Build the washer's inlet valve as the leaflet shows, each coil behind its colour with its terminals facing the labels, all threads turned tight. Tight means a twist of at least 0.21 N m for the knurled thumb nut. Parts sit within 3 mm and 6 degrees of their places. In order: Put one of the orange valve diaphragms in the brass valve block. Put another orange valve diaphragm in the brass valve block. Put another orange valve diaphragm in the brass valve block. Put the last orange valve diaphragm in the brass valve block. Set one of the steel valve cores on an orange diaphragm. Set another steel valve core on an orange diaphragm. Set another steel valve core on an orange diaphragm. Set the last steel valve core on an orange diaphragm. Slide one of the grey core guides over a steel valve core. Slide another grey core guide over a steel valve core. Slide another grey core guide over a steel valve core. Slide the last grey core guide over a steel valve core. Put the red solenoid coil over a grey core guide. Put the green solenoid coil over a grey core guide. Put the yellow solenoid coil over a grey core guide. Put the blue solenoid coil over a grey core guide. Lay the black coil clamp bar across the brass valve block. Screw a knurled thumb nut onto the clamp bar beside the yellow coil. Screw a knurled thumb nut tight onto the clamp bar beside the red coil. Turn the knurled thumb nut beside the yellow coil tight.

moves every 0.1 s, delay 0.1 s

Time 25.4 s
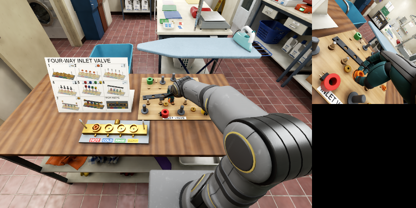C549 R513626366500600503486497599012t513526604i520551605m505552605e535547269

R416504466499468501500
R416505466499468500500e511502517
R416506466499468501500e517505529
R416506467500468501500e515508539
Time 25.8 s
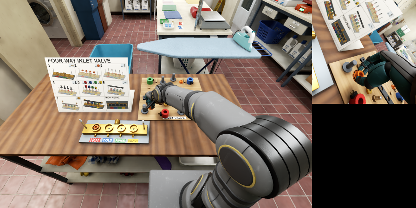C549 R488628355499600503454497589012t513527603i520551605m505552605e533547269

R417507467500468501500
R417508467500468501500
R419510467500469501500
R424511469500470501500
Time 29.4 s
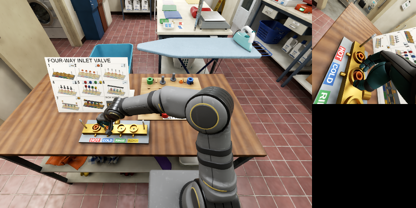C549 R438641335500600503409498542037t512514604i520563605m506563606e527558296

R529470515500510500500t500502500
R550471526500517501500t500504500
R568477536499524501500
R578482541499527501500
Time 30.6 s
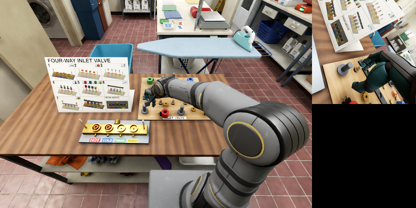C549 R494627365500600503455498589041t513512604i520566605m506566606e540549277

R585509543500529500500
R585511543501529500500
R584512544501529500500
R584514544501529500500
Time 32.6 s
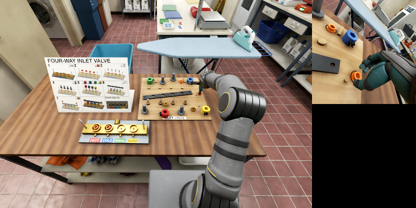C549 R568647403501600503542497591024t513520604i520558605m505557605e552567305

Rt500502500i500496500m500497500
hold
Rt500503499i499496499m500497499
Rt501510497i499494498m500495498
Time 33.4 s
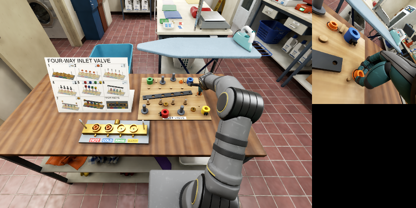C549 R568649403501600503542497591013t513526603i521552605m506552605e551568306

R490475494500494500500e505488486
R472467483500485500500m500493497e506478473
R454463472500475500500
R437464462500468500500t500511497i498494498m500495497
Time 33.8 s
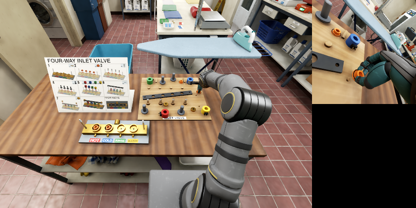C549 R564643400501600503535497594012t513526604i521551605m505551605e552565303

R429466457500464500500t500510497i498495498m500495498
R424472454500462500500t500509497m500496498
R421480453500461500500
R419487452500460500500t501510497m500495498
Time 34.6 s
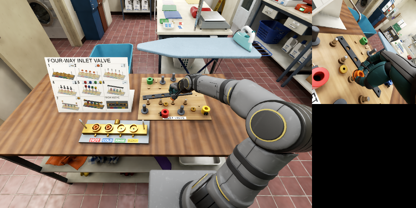C549 R518630373499600503459497591012t513526604i520551605m505551605e554553281

R418499451500460501500t501513496
R418500451500460501500t500511496
R418501451499461501500t500510497i499494498m500494498
R418503451499461501500
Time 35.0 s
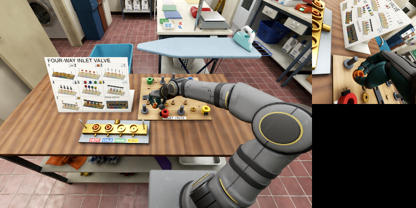C549 R493630359498600503426497567012t513526604i520551605m505551605e558554282

R419504451499461501500
R421505452500462501500
R425507455500464501500
R439511463500470501500
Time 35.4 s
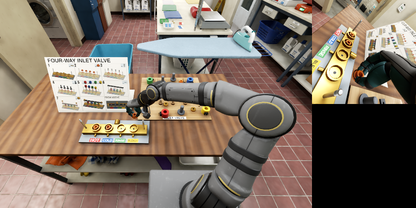C549 R468631344497600501405497532012t512526604i521551605m505551605e556559293

R456515473500478501500t501510497m500495498
R475513484500487500500i498495498
Rt500509498
Rm500496498
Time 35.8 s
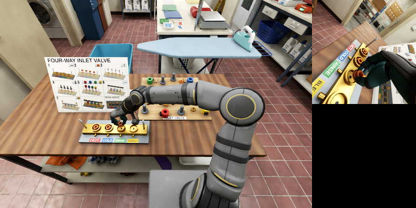C549 R454635336497600500401497509013t513526604i520551605m505551605e549564303

Rt501510497m500495498
hold
hold
hold
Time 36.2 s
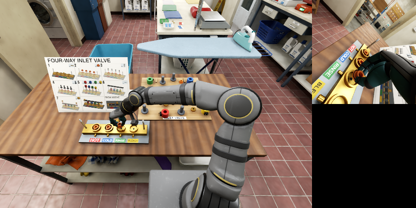C549 R454636335497600501400497508013t513526604i520551605m505551605e548564304

Rt500512496i499494498
R501499500t500513496m500494497
Ri499493498
hold
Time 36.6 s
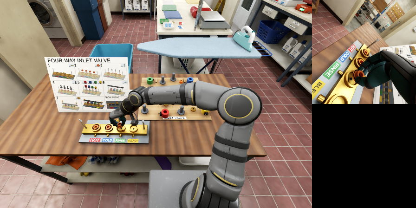C549 R454635335497600501400497508012t512526604i520551605m505551605e548564304

R501499501t501513496
hold
hold
R501499500
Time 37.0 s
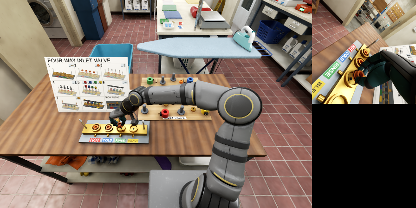C549 R454635335497600500400497508012t512526604i520551605m505551605e549564303

Rt501512497i499494498
R501502499500500501500
R502506499
R502508499501500502500t501511497m500495498
R502510499t501509497i499495498
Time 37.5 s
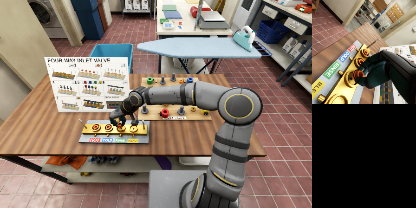C549 R454636335496600501400496508012t512526604i520551605m505551605e549565304

R501511500t501508498i499496499m500496499
R501513500500500500500
hold
R501506500
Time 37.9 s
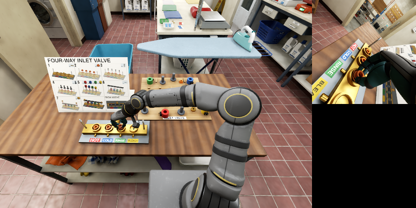C549 R454639335495600501400495509013t512526604i520551605m505552605e549565304

R501502500t500507498i499496499m501496498
Rt500505499m501497499
Ri499497499
Rt500503499m500498499
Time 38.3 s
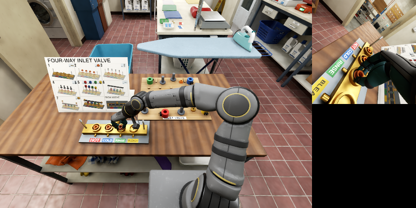C549 R454641335495600501400495508013t512526604i520552605m505552605e549566305

Rt500502499i500498499
Rt500501500i500499500m500499500
R501499500t500499500i500501500m500501500
hold
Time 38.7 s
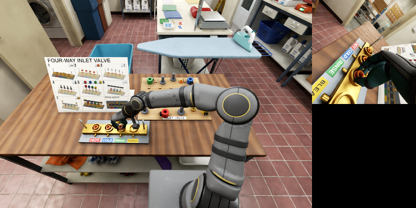C549 R454641335495600501400495508014t512526604i520552605m505553605e549566305

Rt500498500i500502500m500502500
Rt500497500i500502500m500502500
Rt500493501i500507500m500507500
Rt501485500i500512499m500513499
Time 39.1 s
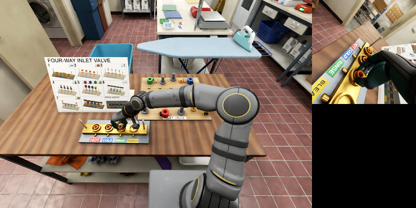C549 R454641335495600501400495508017t512525604i520554606m505555606e549566305

R501498501t501482501i500511500m500511500
R503488503500501500500t501481500m500506500
R507477508500503500500t500494500
R522471523500511501500t500502500
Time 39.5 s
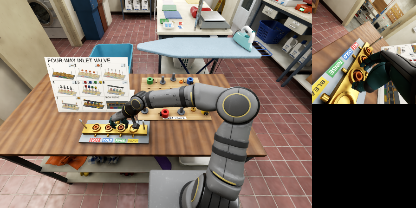C549 R454640335495600501400495509044t513510604i520566605m506566605e549565305

R537473540500519502500t500505500
R551479556500526503500
R559484564500530503500
R562487568501531502500
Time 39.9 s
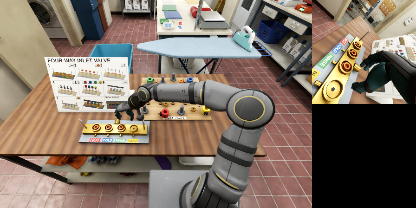C549 R463632345494600502403494524042t513511604i520566606m506566605e554563299

R564490569501532502500
R564495569501532502500
R564499569502532502500
R563504569502532502500
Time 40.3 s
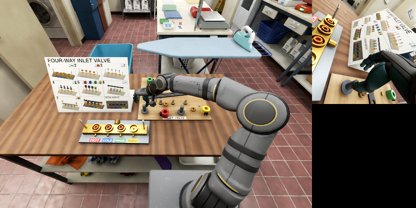C549 R481629365493600504416491554042t513512604i520566606m506566605e558561295

R563507569502532501500
R563510569502532501500
R563511568503531501500
R562513568503531501500
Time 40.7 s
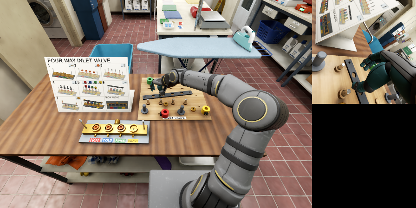C549 R501630386493599508439489579042t513512604i520566606m506566605e557562298

R562514568503532501500
R561516568503532501500e484526532
R561516568503532500500e483533535
R560517567504531500500
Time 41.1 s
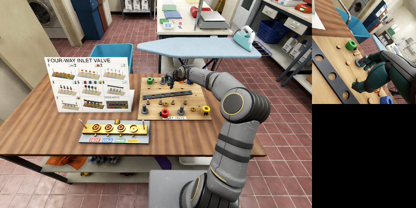C549 R520634407494599512468487594042t513512604i520566606m506566605e553568305

R556518563504529499500
R545520551503524499500
R531521537502518499500
R517517521
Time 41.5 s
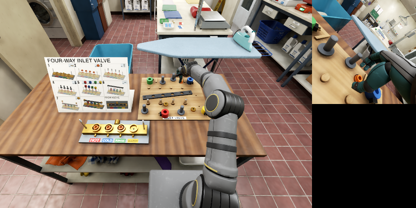C549 R538640426499599516499484599042t513512604i520566606m506566605e548581316

hold
R503504504501502499500
hold
hold
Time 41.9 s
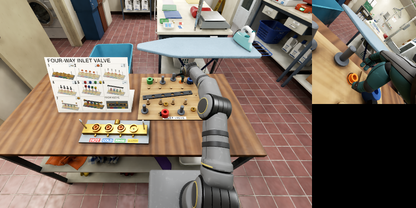C549 R542644432501599517508483598042t513512604i520566606m506566605e546588320

R500500500
R500501500t500502500i500497500m500497500
R499506499t500508500i500491500m500491500
R499511499t500512500i500488500m500488500
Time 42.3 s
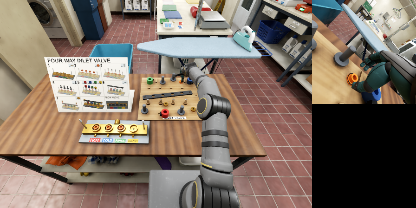C549 R542644432501598517508483598040t513513604i520565606m505565605e545588321

R499515499t500511500i500489500m500489500
R500515499t500509500m500494499
Rt500503500m500497499
R500506500t500502500m500499500
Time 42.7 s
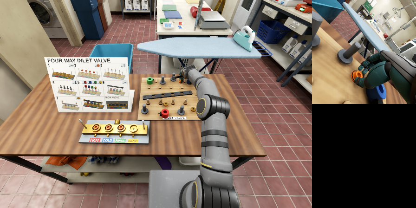C549 R542648432501598517508483598016t513524604i520553606m506553605e545589321

Ri499497499m500498500
Rt501508498i499494498m500496499
Rt501513495i498491497m499493497
Rt502515495
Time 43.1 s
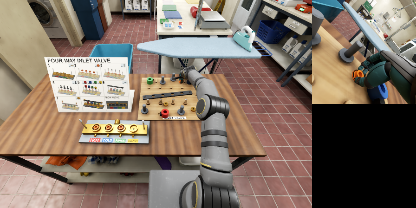C549 R542649432501598518508482598015t513525604i520553605m506552605e545590321

Rt502516495i499491497m499493497
R500499500t502515496
R499488497500499500500m500493498
R494476491500495500500
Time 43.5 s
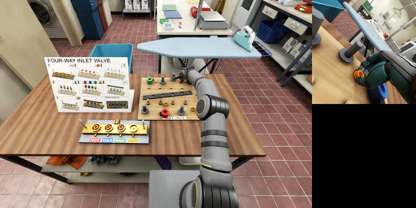C549 R542649432501598517508483598013t512526604i521552605m504551604e545590321

R482469474500484500500t502513496
R468470454499471500500t501511496i498493498m500495498
R455474438498461500500t501509497m500496498
R448475429498455500500t500507498i498495499m501497499
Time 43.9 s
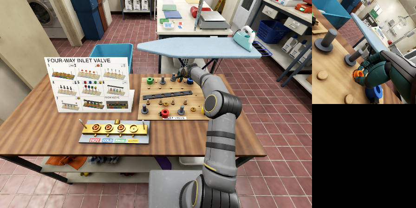C549 R536641424498599517491483598012t513526604i521551605m505551605e549581316

R444476425499452500500t500507498
R443477424499451500500
R443478423499451499500t501507498i499495499m500498499e540499475
R443480424499451499500t501506499i500496499
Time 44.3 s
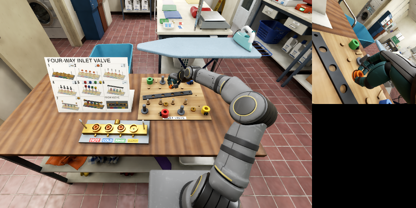C549 R519635401492599513446485583014t513525604i520552605m506551605e562572305

R443485423499451499500
R444490423499452499500t500505499
R444495423498452499500i499497499m500499500
R443497423498452499500t500504499
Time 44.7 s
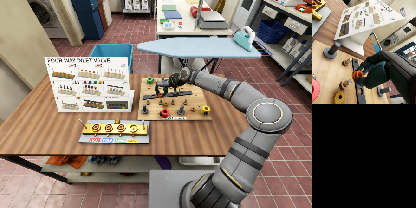C549 R501631378489599507413487547014t513524604i521551606m505551605e571573300

R443500423498452499500t500503499i499498499
R443502423499452499500
R444504424499452499500t500503499m500499499
R447506427500455499500t501506498i499497499m500498499
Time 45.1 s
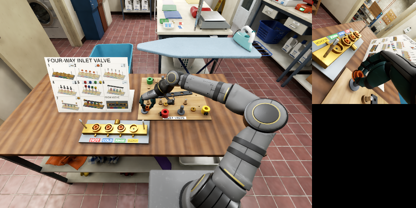C549 R484631355489599500401489499015t512524604i520552605m505551605e571576303

R457510440500463499500t501510498i499495499m500497499
R469514456500473499500t501513496i499493498m500495498
R482512474499483500500t502515495i499492497m500494497
Rt501513496
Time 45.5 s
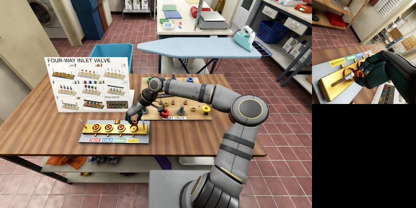C549 R471634337491600497408491462013t513525604i520552605m505551605e565580310

Rt501511497i498493498m500495498
Rt501510497
hold
Rt501510497i499494498m499496498
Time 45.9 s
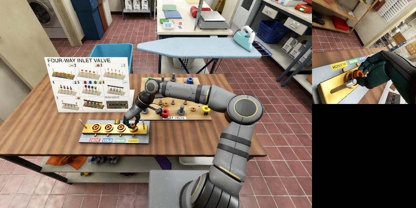C549 R469636335491600496410490457013t513525604i520552605m506551605e563581312

R500500501t501508498m500497499
R501506501i499495499
R501511501499500500500
R501515501
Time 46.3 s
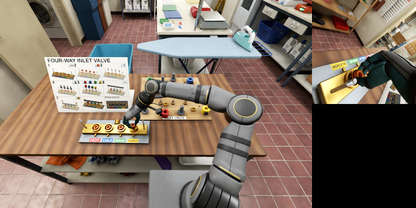C549 R469636335491600496410490457013t513525604i520552606m506551605e563581312

R500515501t501507498
R500511501t501506498i499496498m500498499
Rt500505499i499496499
Rt500505499i500497499m500499500
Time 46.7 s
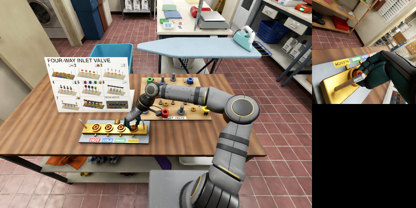C549 R469640335491599495410490457014t513524604i520552606m506550604e562583313

Rt500509498i499495499m499498500
Rt501512497i499493498m499496499
hold
Rt501508498i499495498m500497499
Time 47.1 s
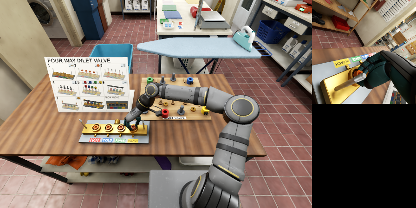C549 R469641335491599495410490457013t513525604i520552606m505550605e562583313

Rt500502499i500498499m500499499
R501500500t500499500i500501500m500501500
Rt500498500i500501500m500501500
R501499500t500497500i500502500m500502500
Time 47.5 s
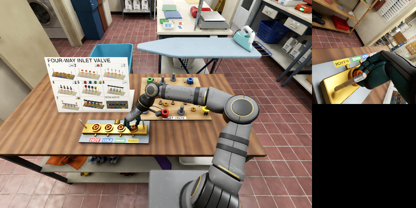C549 R469641335491599495410490457014t513525604i520553606m505551605e562583313

Rt500496501i500502500m500503500
Rt500492501i500507500m500508500
Rt500488501i500508500m500509500
R501498501t500487501
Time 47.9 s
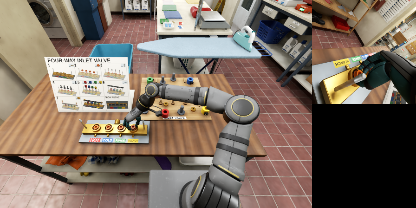C549 R469641335491599495410490457020t513524604i520557606m505556605e563583313

R502488503500501500500t500486500
R504478508500504500500t501485500
R509473524500515500500t501491500e507490491
R515474543500527500500t500503500
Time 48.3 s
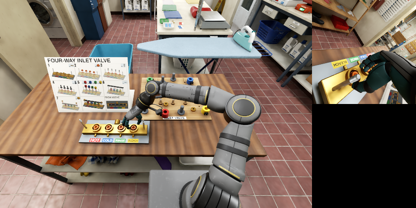C549 R470637336491599495409490459039t513510604i520562606m505562605e562582312

R521480560500538500500t500507500
R525486570500544500500
R526492574501546500500t500504500
R526498575501547500500
